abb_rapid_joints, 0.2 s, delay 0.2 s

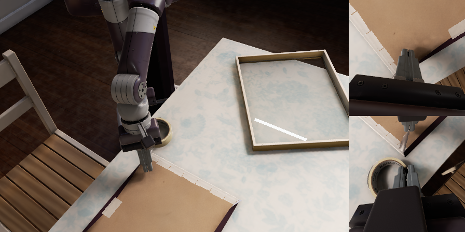R joints -25 48 40 89 26 -44 -10, 527 -49 29, 74 1 -67, 10 -99 10, 8. L joints -25 84 2 33 -10 46 -147, 639 -56 38, 28 0 -96, 3 -100 1, 1. Torso joints 695. Camera 1122 -15 755, -66 6 -75, 19 98 -9
T_ROB_R: MoveAbsJ [-24.8,47.7,39.6,88.8,25.9,-44.3,-10.2], vmax, fine, tool0;
T_ROB_R: g_MoveTo 8.2;
T_ROB_L: MoveAbsJ [-25.5,84.3,2.5,33.1,-9.7,45.9,-147.0], vmax, fine, tool0;
T_ROB_L: g_MoveTo 0.9;
Set_torso [694.9];

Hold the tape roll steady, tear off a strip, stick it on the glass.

T_ROB_R: g_MoveTo 0.3;
T_ROB_L: MoveAbsJ [-25.6,86.2,1.6,30.8,-12.3,44.4,-145.1], vmax, fine, tool0;
T_ROB_L: g_MoveTo 0.0;
